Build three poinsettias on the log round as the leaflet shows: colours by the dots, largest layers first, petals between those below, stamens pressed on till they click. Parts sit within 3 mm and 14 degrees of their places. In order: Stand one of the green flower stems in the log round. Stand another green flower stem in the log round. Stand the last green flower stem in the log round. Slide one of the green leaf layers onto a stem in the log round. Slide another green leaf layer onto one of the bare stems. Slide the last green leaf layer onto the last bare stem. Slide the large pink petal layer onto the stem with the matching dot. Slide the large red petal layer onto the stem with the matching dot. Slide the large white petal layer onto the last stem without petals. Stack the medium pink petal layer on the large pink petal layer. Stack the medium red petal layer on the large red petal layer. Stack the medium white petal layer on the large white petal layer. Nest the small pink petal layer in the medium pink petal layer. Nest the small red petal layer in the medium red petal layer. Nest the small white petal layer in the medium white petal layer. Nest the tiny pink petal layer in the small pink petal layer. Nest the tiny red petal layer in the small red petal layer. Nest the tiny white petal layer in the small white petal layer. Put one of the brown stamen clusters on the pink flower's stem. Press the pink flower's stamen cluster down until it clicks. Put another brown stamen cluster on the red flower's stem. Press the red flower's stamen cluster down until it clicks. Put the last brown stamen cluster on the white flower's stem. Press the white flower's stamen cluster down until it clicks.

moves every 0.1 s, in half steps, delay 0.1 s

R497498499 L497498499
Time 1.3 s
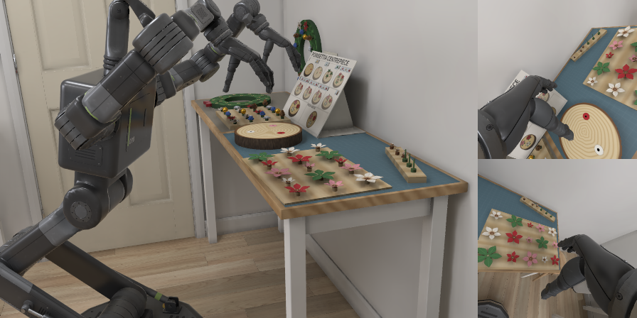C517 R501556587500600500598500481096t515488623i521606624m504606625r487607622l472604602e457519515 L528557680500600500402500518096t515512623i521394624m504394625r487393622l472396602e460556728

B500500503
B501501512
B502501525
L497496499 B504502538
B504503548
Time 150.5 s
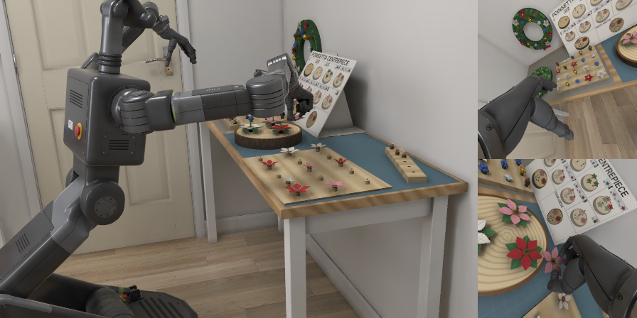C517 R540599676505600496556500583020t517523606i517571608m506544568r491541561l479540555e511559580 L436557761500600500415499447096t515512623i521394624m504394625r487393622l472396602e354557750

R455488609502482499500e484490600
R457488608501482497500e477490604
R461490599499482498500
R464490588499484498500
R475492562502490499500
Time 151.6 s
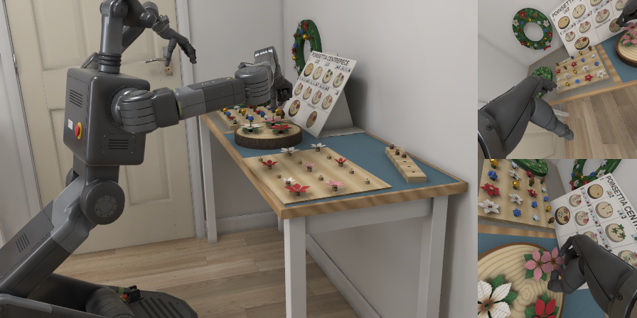C517 R528597708507600497540500592020t517523606i517571608m506544568r491541561l479540555e504558609 L436557760500600500415500447096t515512623i521394624m504394625r487393622l472396602e354556750

hold
R502498495
hold
hold
R499496498
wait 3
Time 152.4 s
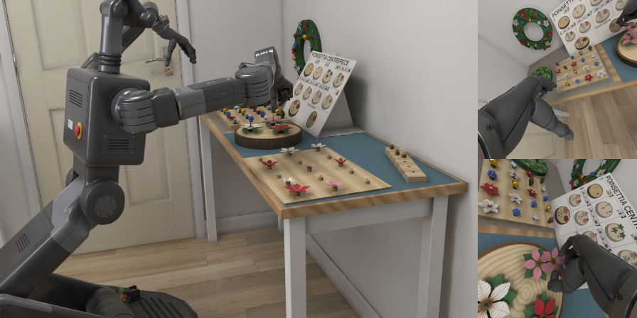C517 R529597707507600497540500592020t517523606i517571608m506544568r491541561l479540555e504558609 L436557761500600500415500447096t515512623i521394624m504394625r487393622l472396602e354557750

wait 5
R492506498499500498500
R486514499497500495500
R484520500
R487520501499498494500
R490518499
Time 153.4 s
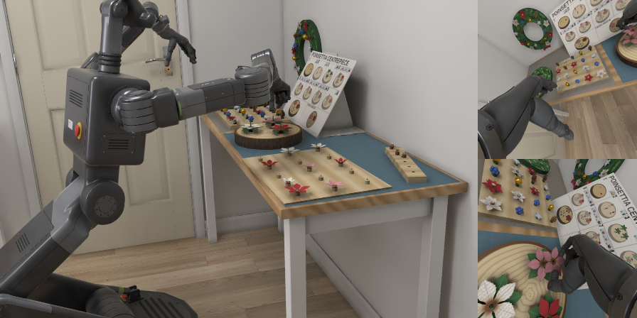C517 R526600708510599496540500592020t517523606i517571608m506544568r491541561l479540555e504559609 L436557761500600500415500447096t515512623i521394624m504394625r487393622l472396602e354556750

R496516497
R498512496
R500510496
hold
hold
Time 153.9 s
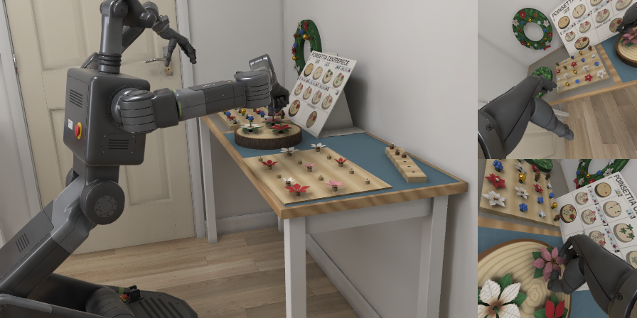C517 R526604708511599495539500592020t517523606i517571608m506544568r491541561l479540555e504561609 L436557761500600500415500447096t515512623i521394624m504394625r487393622l472396602e354556750

hold
R499504498
R499510498
R499516498
R499514498e499502503
R499512498
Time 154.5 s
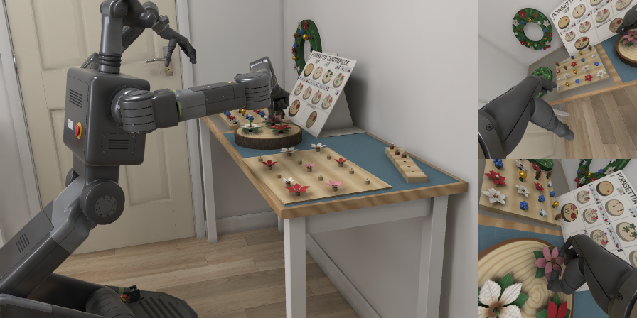C517 R526606708511599496539500592020t517523606i517571608m506544568r491541561l479540555e504562609 L436557761500600500415500447096t515512623i521394624m504394625r487393622l472396602e354556750

R500508496i500498499m500500501
Rt500501500i500499500m500500502r499500501l500500501
Rt499497500i499503500m500500505r499500503l500500502
R499498498t498495501i499505500m500500506r500500505
Rt499495500l500500502
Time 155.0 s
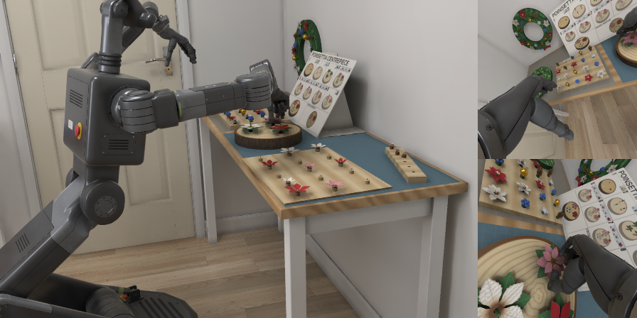C517 R526608708511599496539500592021t517522607i517573608m506543571r490541562l478540556e505562608 L436557760500600500415500447096t515512623i521394624m504394625r487393622l472396602e354557750

Rr500500502l500500502
Ri500501500r500500501
hold
Rl501500501
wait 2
R499490498l500499501
R498482496
R500468496
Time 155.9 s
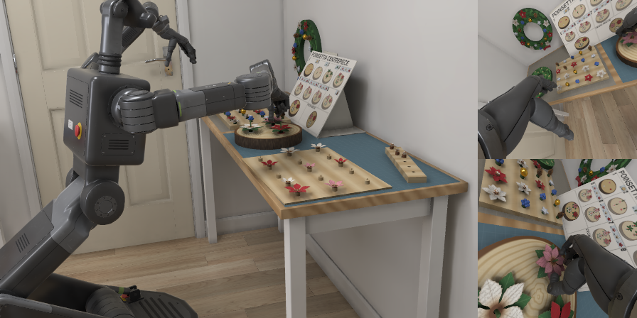C517 R526607708511599496539500592027t516518607i516576608m506543574r490541566l479539559e504561609 L436557761500600500415500447096t515512623i521394624m504394625r487393622l472396602e354557750

R499462487500502500500
R501466461500508500500
R502480428501512502500
R503492398501518502500e530490408
R503496384503520501500e527490396
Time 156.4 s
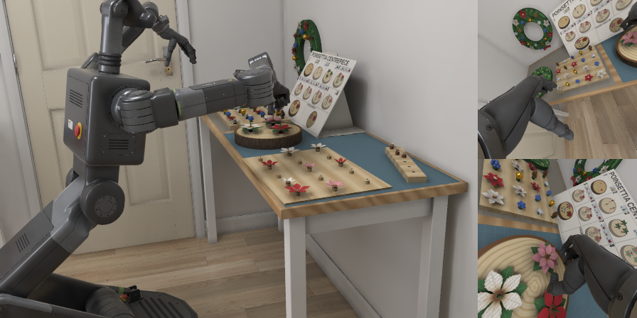C517 R526601701510599495543500590027t516518607i516576608m506543574r490541566l478539560e507559602 L436557761500600499415500447096t515512623i521394624m504394625r487393622l472396602e354557750

R503498377501522502500e521492393
R501500378501520502500e515498394
R503500384501522502500e508500398
R502504387501522502500e502502403
R504504391501526502500
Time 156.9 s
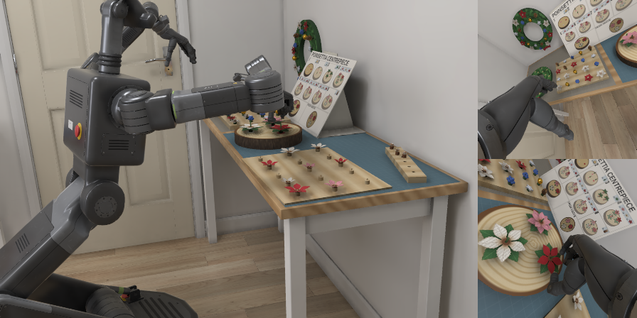C517 R527601671509600496559498580027t516518607i516576608m506543574r490541566l478539560e511558572 L436557760500600499415500447096t515512623i521394624m504394625r487393622l472396602e354557750

R504506391502530504500
R503508389502532504500
R503510384502532504500
R502510380501530502500e472506404
R503508377501530502500e465504403
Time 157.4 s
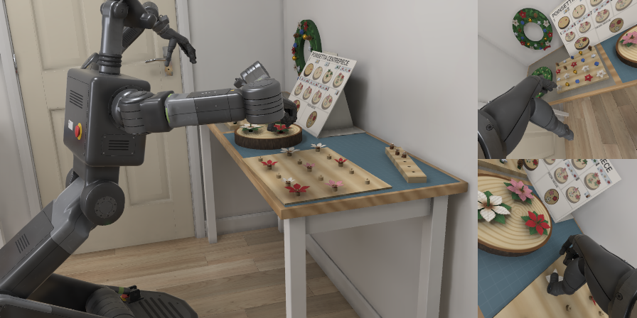C517 R527604645506600496577498563027t516518607i516576608m506543574r490541566l478539560e507560549 L436557760500600499415500447096t515512623i521394624m504394625r487393622l472396602e354557750

R504508379501530502500
R502510380502530504500
R504510379502530504500
R504508379501530502500
R504508379501530502500
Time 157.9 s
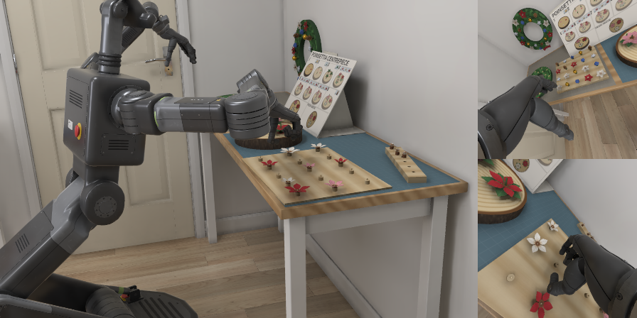C517 R528606616503600497591498542027t516518607i516576608m506543574r490541566l478539560e495563525 L436557760500600500415499447096t515512623i521394624m504394625r487393622l472396602e354557750

R501508378501530502500
R501510378501530502500
R501508378501530502500
R502508380501528502500
R503508382503526501500
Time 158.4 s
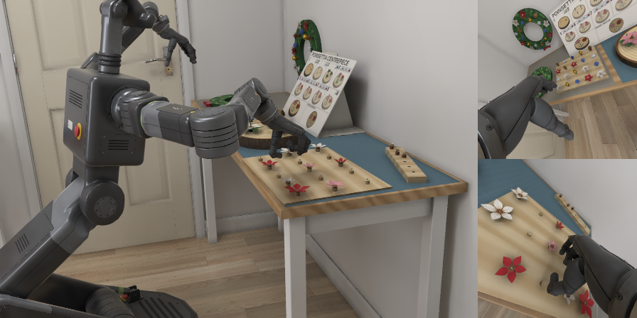C517 R528609587502600498598499518027t516518607i516576608m506543574r490541566l478539560e475566507 L436557760500600500415500447096t515512623i521394624m504394625r487393622l472396602e354557750

R503510382503524501500e407516446
R503510382501524502500
R501508390501520502500
R501508402501518502500
R502504428500512500500
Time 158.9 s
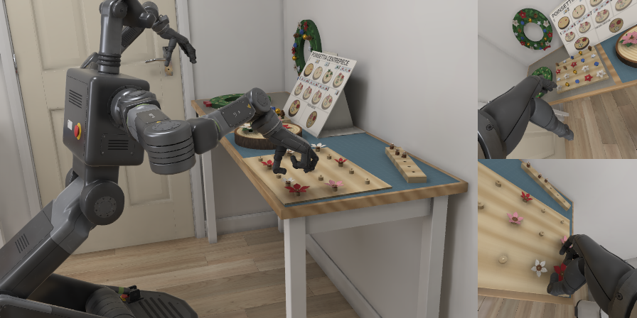C517 R529611562500600500600500501027t516518607i516576608m506543574r490541566l478539560e457569498 L436556760500600500415500447096t515512623i521394624m504394625r487393622l472396602e354557750

R500502454500508500500
R500500479
hold
hold
hold
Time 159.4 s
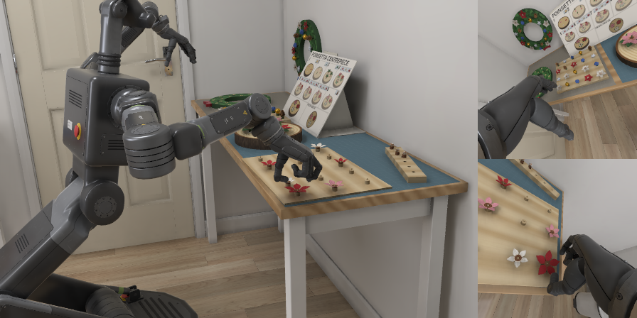C517 R529612551500600500600500495027t516518607i516576608m506543574r490541566l478539560e449569496 L436556760500600500415500447096t515512623i521394624m504394625r487393622l472396602e354557750

hold
hold
R499498503
hold
R499498503
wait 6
R500506500
R500514500
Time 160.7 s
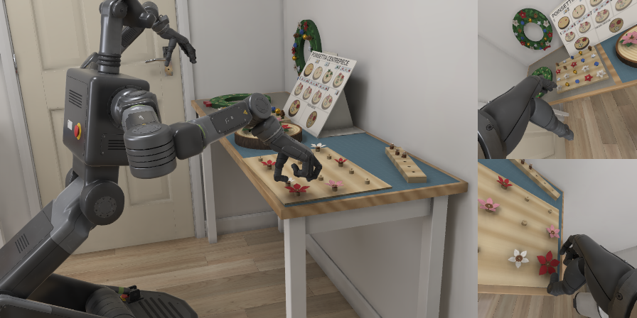C517 R529612552500600500600500495027t516518607i516576608m506543574r490541566l478539560e450569496 L436556760500600500415500447096t515512623i521394624m504394625r487393622l472396602e354557750

R500524500
R500526500
R500522500
R500518500
Re500506500
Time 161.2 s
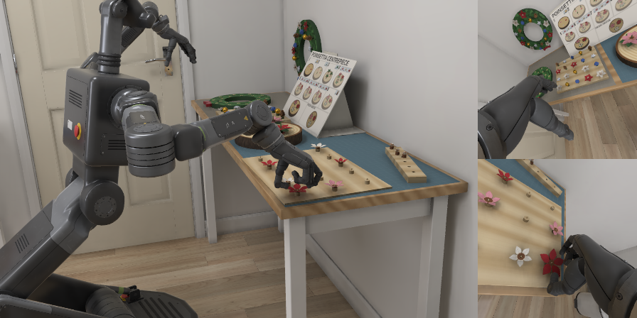C517 R529617552500600500600500495027t516518607i516576608m506543574r490541566l478539560e450569496 L436556760500600500415500447096t515512623i521394624m504394625r487393622l472396602e354557750

hold
hold
hold
Rt500503500i500497500
Rt501508500i501492500
Rt501504500i500499500
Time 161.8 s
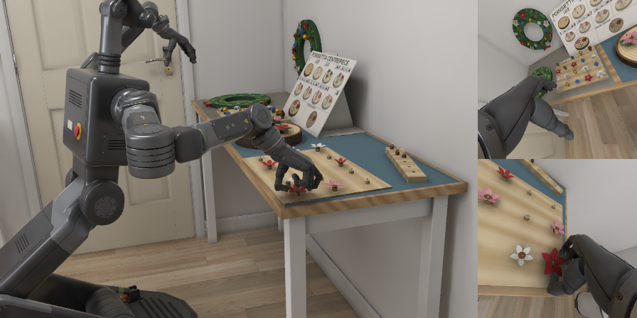C517 R529618552500600500600500495025t516519607i516575608m506543574r490541566l478539560e450569496 L436556760500600500415500447096t515512623i521394624m504394625r487393622l472396602e354557750

Rt500502499i500498499m500500498r500500498l500500498
Rt500497500i500499500m500500499r500499500l501500500
Rt500500499i501495499m500500498r500500498l501500498
Rm500500497r500500497l501501498
Ri500497500l500500497
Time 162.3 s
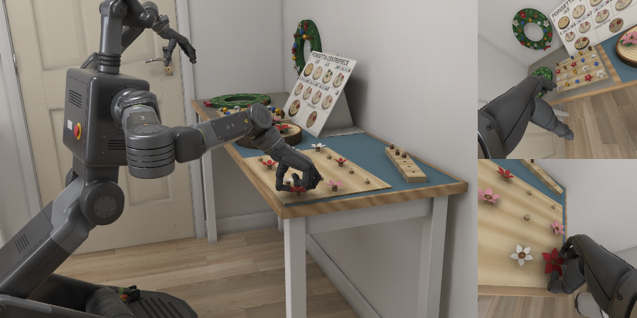C517 R529618552500600500600500495021t516521606i517570607m506544573r490540565l479539558e450569496 L436556760500600500415500447096t515512623i521394624m504394625r487393622l472396602e354557750

Rt500502500i500497500m500500497r500500497
Rt500502500m500500497r500501498l500500498
Rt500503500i500496499m500500497r500501498
R500494500
R500488500i501495498r499501498l500501499
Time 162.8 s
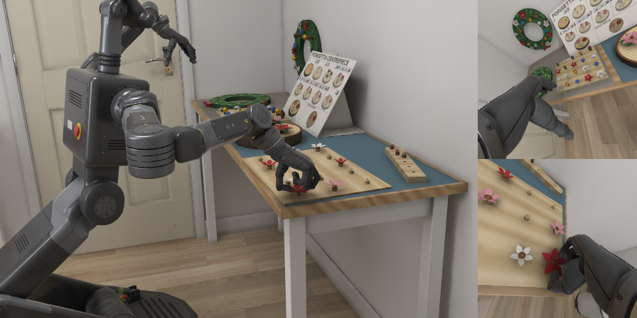C517 R529618552500600500600500495020t516522607i517570608m506544568r490541560l479539555e450569496 L436556760500600500415500447096t515512623i521394624m504394625r487393622l472396602e354557750

R500480500l500501499
R497476499m500501499
R497472499
R500472500
R500480500
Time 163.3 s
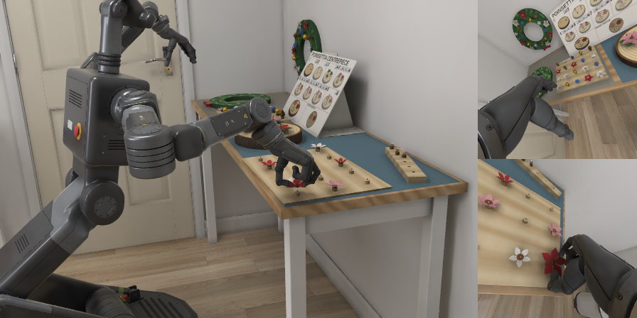C517 R529613552500600500600500495020t517522607i517570608m506544566r490542559l478541554e450569496 L436556760500600500415500447096t515512623i521394624m504394625r487393622l472396602e354557750

hold
hold
hold
R500498512
R498496526
R499492553
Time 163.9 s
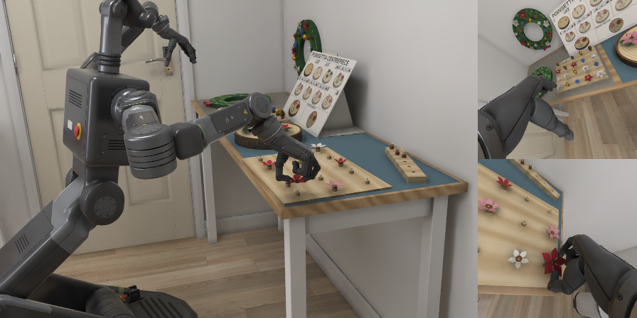C517 R529611553500600500600500495020t517522607i517570608m506545566r490542559l478541554e451569496 L436556760500600500415500447096t515512623i521394624m504394625r487393622l472396602e354557750

R500490575500502500500
R500486600
R498486613498502501500
R498484617
R499484619
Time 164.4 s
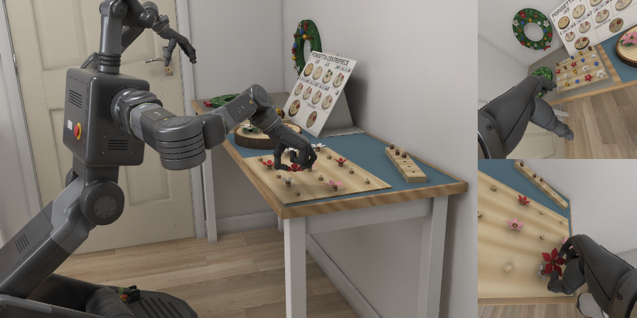C517 R529609574500600500600500493020t517522607i517570608m506545566r490542559l478541554e473566506 L436556760500600500415500447096t515512623i521394624m504394625r487393622l472396602e354557750

R498484617500502500500
R497486618e602482594
R497486618e594478604
R498484617497502499500e586476610
R498484617e575478616
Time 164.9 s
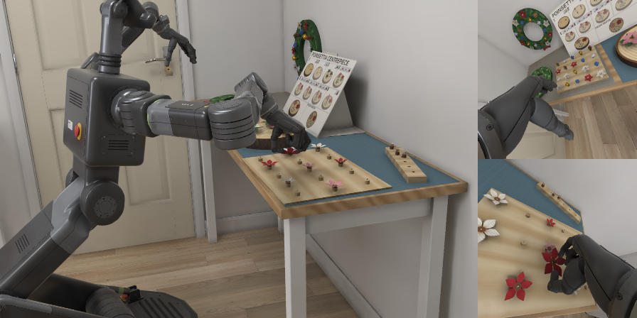C517 R529606602500600499600500492020t517522607i517570608m506545566r490542559l478541554e497562528 L436557760500600500415500447096t515512623i521394624m504394625r487393622l472396602e354557750

R496484617
R497484616
R497484616500502500500
R497484616
R497486616e522482623
